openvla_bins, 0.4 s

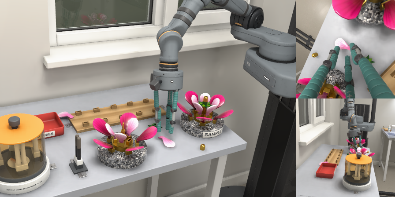R 61 100 1302, -3 98 20, -98 1 -20, 34. Base. Camera 746, 7 -88 -47

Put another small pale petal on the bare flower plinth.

134 125 118 163 81 132 111 128 128 128
